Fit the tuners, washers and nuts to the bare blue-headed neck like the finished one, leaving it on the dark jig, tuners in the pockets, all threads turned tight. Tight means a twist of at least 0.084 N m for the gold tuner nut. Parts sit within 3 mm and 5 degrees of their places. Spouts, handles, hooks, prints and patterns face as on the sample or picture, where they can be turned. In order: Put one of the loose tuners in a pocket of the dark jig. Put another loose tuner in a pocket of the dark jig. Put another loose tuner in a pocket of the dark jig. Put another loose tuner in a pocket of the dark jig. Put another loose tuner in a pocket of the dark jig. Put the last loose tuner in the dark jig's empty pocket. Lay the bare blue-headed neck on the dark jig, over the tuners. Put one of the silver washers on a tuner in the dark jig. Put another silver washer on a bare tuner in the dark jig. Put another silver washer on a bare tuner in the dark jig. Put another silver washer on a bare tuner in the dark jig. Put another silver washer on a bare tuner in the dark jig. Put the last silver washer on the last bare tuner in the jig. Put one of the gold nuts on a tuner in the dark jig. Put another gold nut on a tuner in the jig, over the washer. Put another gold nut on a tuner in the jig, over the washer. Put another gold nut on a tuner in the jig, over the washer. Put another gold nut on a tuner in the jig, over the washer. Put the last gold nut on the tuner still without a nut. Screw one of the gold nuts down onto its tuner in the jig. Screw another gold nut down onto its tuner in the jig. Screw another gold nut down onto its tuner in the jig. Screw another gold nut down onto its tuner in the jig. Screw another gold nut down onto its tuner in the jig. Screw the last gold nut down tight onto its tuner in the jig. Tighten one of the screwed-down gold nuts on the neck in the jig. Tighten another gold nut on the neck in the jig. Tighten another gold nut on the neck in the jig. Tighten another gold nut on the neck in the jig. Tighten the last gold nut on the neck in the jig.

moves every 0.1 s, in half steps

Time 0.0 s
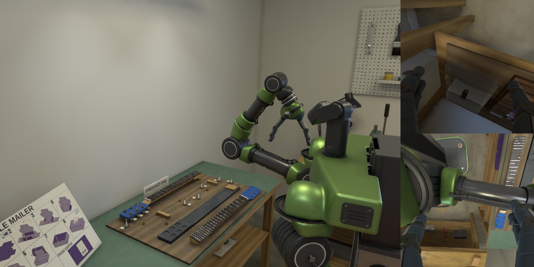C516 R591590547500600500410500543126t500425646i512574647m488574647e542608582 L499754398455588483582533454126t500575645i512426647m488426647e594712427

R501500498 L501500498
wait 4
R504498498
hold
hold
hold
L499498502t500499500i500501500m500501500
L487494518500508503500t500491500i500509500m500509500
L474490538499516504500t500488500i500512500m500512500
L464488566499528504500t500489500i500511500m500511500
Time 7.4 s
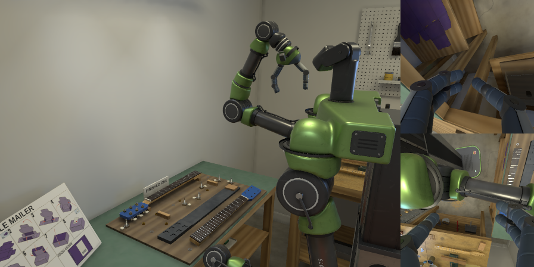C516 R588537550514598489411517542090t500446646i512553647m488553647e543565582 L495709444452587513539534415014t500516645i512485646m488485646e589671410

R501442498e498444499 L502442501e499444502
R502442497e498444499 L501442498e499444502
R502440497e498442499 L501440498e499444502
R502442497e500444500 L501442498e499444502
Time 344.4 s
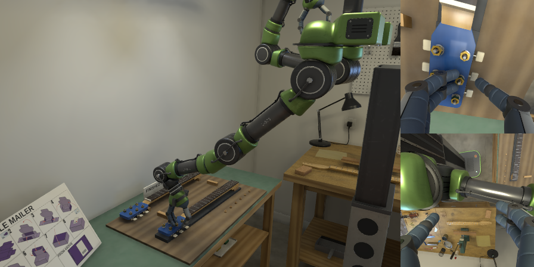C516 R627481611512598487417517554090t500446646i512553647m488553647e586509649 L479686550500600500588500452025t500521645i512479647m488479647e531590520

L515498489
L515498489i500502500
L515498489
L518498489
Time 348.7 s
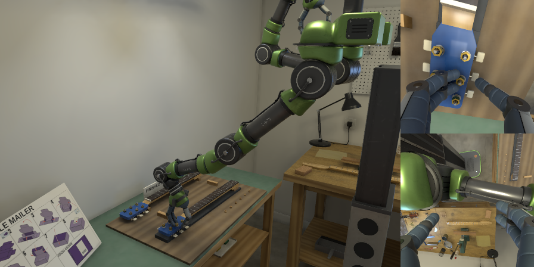C516 R627481611512598487417517554090t500446646i512553647m488553647e586509649 L479686550499600500588501452023t500521645i512480647m488480646e531590520

Lm500499501
hold
Li500501500
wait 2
L501492498502500504500t500499500i500501500m500502499
L501486498504498508500t500500501
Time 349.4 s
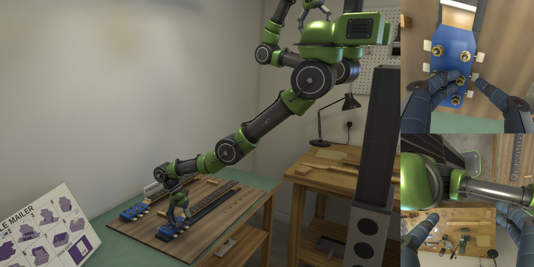C516 R627481611512598487417517554090t500446646i512553647m488553647e586509649 L479686550499600501588501452024t500521645i512480647m488480647e532591520

L504476498508492513500t500497499i500503499m500504499
L505470496509482519500t500495498i500504499m500505499
L508472496509464519500t500499500i500501500m500499500
L508480499509446514500t500497500i500502500m500501500
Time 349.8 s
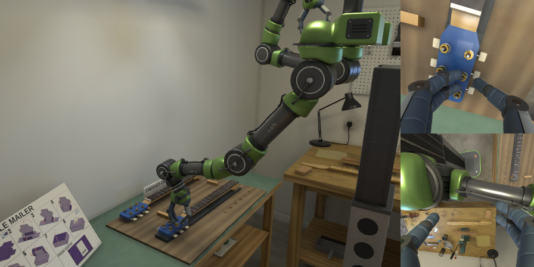C516 R627481611512598487417517554090t500446646i512553647m488553647e586509649 L479682551490599504591511460017t500517644i512483646m488483646e541600515

L509486504505422506500t500499501m500502501
L510488507504402498500t500499500m500502500
L510488510501386491500t500496499i500504499m500504499
L510488507499380487500t500499500i500500501m500501500
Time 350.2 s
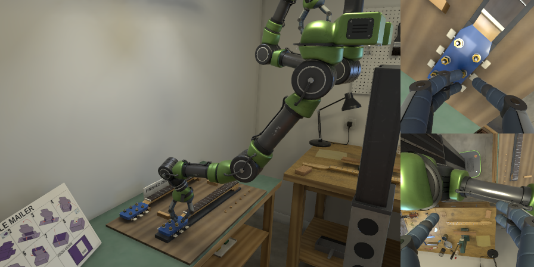C516 R627481611512598487417517554090t500446646i512553647m488553647e586509649 L480680552487599501599513506014t500516645i512485646m488485646e545603511

L510488507502376487500t500496499i500502499m500503499
L511490505503376490500t500502501i500499501m500499501
L512490504506376492500t500502501
L512490504506376495500
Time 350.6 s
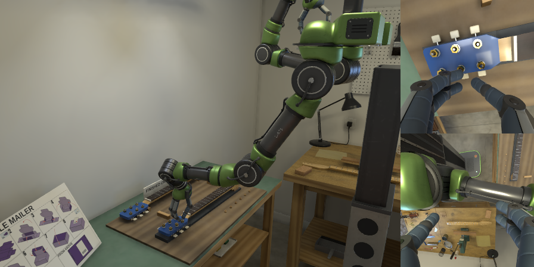C516 R627481611512598487417517554090t500446646i512553647m488553647e586509649 L481679553494600495574508566013t500515645i512485647m488485647e548606507

L512492507505376496500
L512492507507376498500
L511492508507376498500
L512494507507376500500
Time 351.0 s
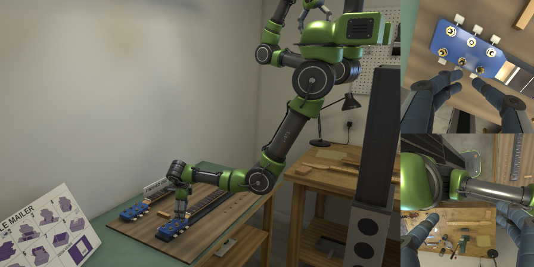C516 R627481611512598487417517554090t500446646i512553647m488553647e586509649 L483678554499600496517504599014t500516646i512485647m488485647e558611502

L512496507507376500500
L512500507506380502500
L508504506508396503500
L506506505505416504500
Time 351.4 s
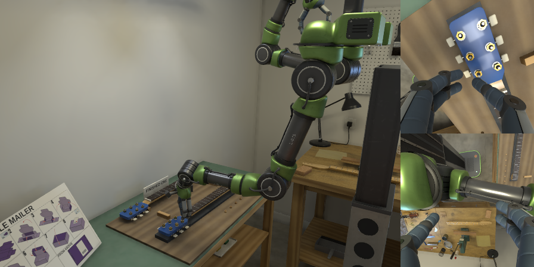C516 R627481611512598487417517554090t500446646i512553647m488553647e586509649 L484678555501600499453502588014t500516646i512485647m488485647e568614499

L503506502505446504500
hold
L501500498502488501500
hold
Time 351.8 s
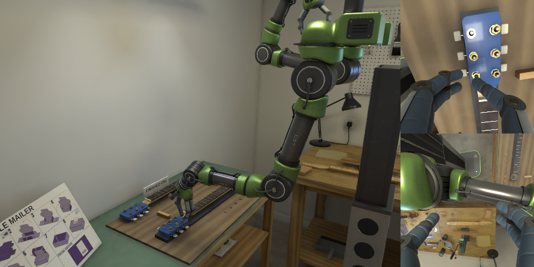C516 R627481611512598487417517554090t500446646i512553647m488553647e586509649 L484679556500600501434499575014t500516646i512485647m488485647e571615498

hold
hold
B501501500
B505507500
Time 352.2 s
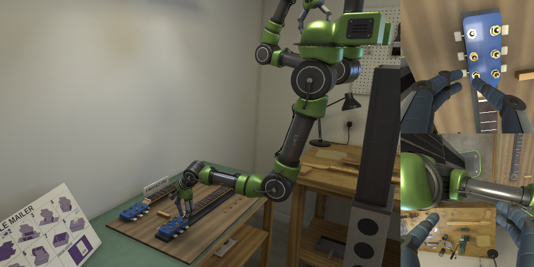C516 R627481611512598487417517554090t500446646i512553647m488553647e586509649 L484679555500600501433499575014t500516646i512485647m488485647e571615498

L501500498 B512516500
B516522500
B513518500
hold
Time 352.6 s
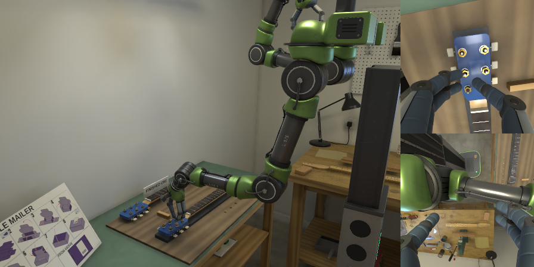C516 R616481607513598487417518554090t500446646i512553647m488553647e577510645 L474679552500600501433500575014t500516646i512485647m488485647e562615495

hold
hold
hold
L508494503499500502500
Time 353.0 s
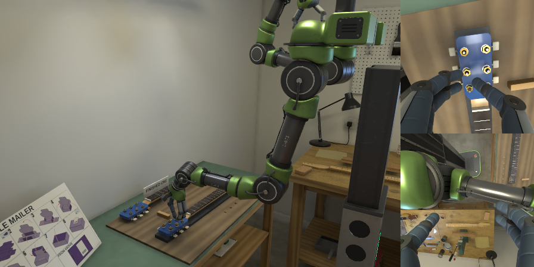C516 R621481608511598487417517554090t500446646i512553647m488553647e579509646 L477678552499600501434499575014t500516646i512485647m488485647e563615495

hold
hold
hold
hold
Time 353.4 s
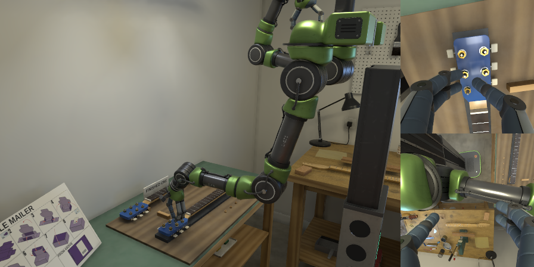C516 R617481607512598487417518554090t500446646i512553647m488553647e577510645 L475679552500600500433500575014t500516646i512485647m488485647e562615495

hold
hold
hold
hold
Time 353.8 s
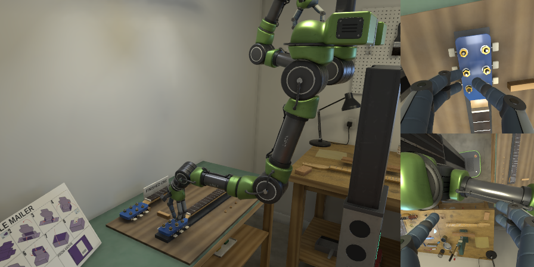C516 R619481608512598487417517554090t500446646i512553647m488553647e578509646 L476678552499600500434499575014t500516646i512485647m488485647e563615495

L498512499500494500500t500499500i500501500m500501500
L497524498500488500500
L500532497500482500500
L501530498500480500500
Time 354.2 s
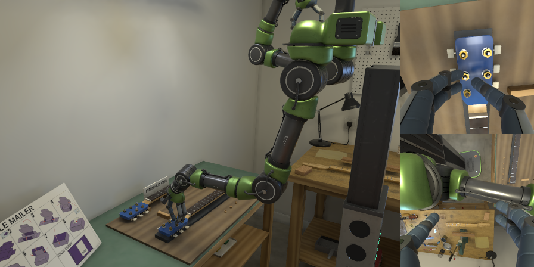C516 R618481608512598487417517554090t500446646i512553647m488553647e578509646 L476682552500600500429500570012t500515646i512485647m488486647e562615495

L504524498500482500500
L504518498500486500500t500496500i500505500m500505500
L501512498t500495500
L501508498t500495500i500506500m500506500
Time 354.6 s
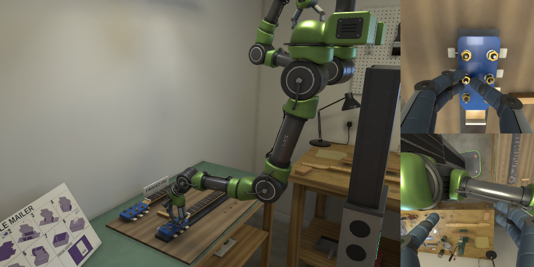C516 R619481608512598487417517554090t500446646i512553647m488553647e578509646 L476685552500600500424500565005t500512646i512489647m488490647e562615496

Lt500495500i500506500m500506500
Lt500500499i500501500m500506500
Lt500497498i500503498m500502498
Lt500493497i500506497m500504497
hold
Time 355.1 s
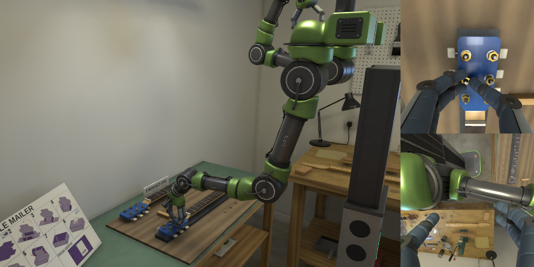C516 R618481608512598487417517554090t500446646i512553647m488553647e578509646 L476685552500600500424500565001t500510645i512491647m488493646e562615496

Lt500495498i500503498m500501499
L502500497500502500500i500504498m500501499
L502502497500516500500t500495498i500505498m500502499
L502502497500532500500t500496499i500504499
